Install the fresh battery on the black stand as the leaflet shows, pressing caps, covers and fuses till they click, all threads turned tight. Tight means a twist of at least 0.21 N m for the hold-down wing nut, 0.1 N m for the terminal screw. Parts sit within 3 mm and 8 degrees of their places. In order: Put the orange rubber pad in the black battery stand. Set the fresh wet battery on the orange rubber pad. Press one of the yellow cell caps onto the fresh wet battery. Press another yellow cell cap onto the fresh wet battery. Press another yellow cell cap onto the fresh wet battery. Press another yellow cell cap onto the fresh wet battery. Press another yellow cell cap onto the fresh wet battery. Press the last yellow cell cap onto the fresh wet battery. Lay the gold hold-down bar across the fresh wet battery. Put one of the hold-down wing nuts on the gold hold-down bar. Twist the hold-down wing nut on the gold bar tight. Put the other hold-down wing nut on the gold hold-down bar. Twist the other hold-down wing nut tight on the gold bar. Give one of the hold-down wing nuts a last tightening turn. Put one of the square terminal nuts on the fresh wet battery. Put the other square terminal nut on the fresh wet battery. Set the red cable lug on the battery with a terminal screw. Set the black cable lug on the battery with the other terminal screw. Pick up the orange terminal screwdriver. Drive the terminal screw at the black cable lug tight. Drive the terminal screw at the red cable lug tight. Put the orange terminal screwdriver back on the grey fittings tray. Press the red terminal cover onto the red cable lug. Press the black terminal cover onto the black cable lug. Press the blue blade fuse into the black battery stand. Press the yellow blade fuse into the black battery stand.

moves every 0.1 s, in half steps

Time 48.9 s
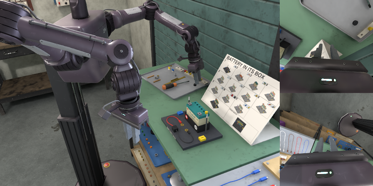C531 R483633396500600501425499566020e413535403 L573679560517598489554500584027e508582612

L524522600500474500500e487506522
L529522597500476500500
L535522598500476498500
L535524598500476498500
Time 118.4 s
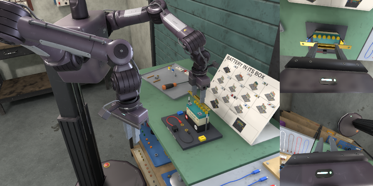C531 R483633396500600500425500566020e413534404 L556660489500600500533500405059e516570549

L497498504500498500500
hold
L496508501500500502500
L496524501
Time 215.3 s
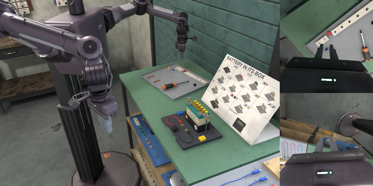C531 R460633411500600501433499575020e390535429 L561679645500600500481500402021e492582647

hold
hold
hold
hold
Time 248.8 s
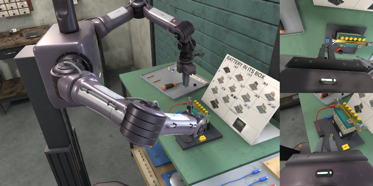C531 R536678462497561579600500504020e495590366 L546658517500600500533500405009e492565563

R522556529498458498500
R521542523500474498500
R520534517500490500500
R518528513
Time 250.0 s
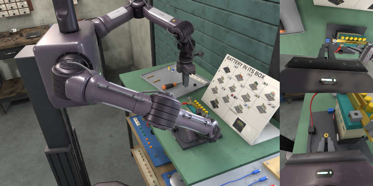C531 R544696473476561575595499531008e506601388 L546658517500600500533500405009e492565563

hold
hold
R489486492500510500500
R482472487500522500500
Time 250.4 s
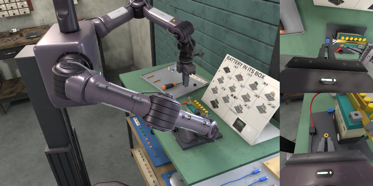C531 R543695472480562576597500526007e505600386 L546658518500600500533500405009e492565563

R482466487500532500500
R487464494500540500500
R494464501500550500500
R501466506500556500500
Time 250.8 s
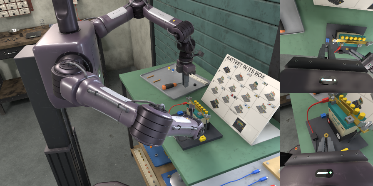C531 R541688471502562579600500498007e497597370 L546658517500600500533500405009e492565563

R503466507502560500500
R503464507500560500500
R501466504500560500500
R504466503500560500500
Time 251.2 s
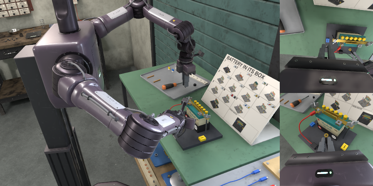C531 R541680472540562568586501449007e491599363 L546658517500600500533500405009e492565563

R502466502500562500500
R502464500498562498500e512514518
R500466500498560498500e522516531
R502468500500558500500 L498500498
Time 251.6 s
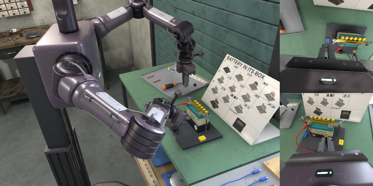C531 R542673472566562543555500416007e492602365 L546658517500600500533500405009e492565563

R512474504498550500500 L503502478
R523478507498540500500 L508502455
R531488508500522500500 L516504430
R535496509 L521506408
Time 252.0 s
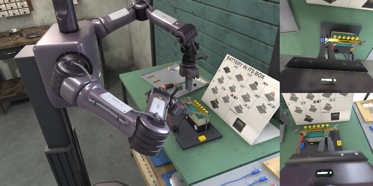C531 R548669474574562526533500406007e496609374 L549659506499600500533500405009e496566555

R527502506 L521508398
R516506504 L521508398
R506504503500500498500 L520508402
L519508410
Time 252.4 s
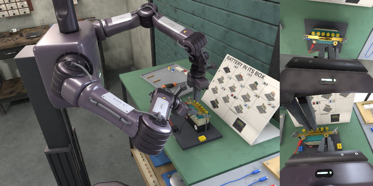C531 R551670475574561526533500406007e497610376 L555661484499600500533501405009e503570536

R498498502 L513514437
L507518467
L501512490
hold
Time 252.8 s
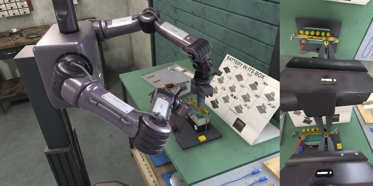C531 R551670475574561526533500406007e497610376 L556664477500600500533500405009e504573525

L495500503
hold
hold
hold
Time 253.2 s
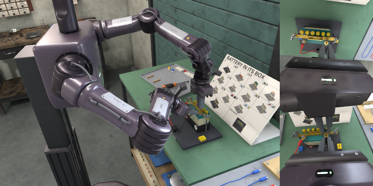C531 R551670475574561526533500406007e497610376 L556665477500600500533500405009e504573526

R498500500 L498506502
R498502498 L496516501500498500500
L496520501
L496516501
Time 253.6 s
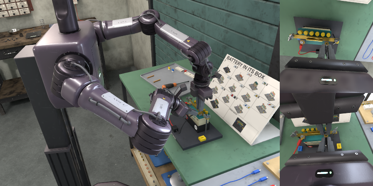C531 R551671474574561526533500406007e497609376 L556668476499600500533500406009e504575525

L498508502
hold
hold
hold
R495500503 L496506501
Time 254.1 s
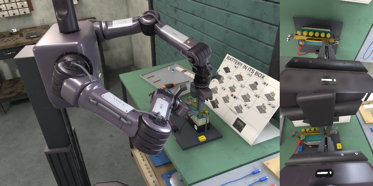C531 R551670474574561526533500406007e497609376 L556669476500600500533500406009e505576525

R495502503 L496512501498500498500
L496510501
L493506503
L494504501
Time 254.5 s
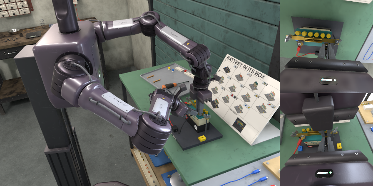C531 R551671475575561526533500406007e497609376 L556671476501600499533499406010e505577526

L496504501
L496502501
L496504501500504500500
L498504502500520500500e500496488
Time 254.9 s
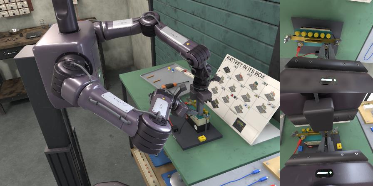C531 R551671475575561526533500406007e497609376 L556671476501600500531499405009e505577526

L498504502500534500500
L498504502500526500500
hold
hold
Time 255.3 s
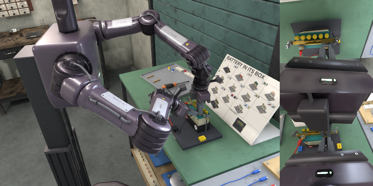C531 R551671475575561526533500406007e497609376 L556671476501600500517500401009e505575525

L498498502
L496494501
L496492501
hold
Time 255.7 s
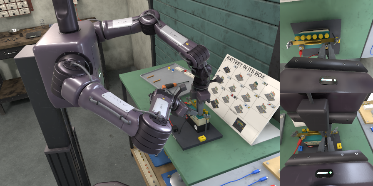C531 R551671475575561526533500406007e497609376 L556671476501600500516499401009e505575525

hold
L496492501500500500512
hold
hold
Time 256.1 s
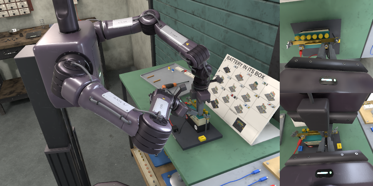C531 R551671475575561526533500406007e497609376 L556671476501600500516500401020e504575525

hold
hold
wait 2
L498500502
hold
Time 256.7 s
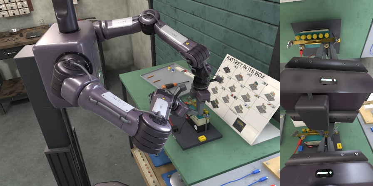C531 R551671475575561526533500406007e497609376 L556671476500600500516500401021e504575525

hold
L497478504
L497460508
L492458529
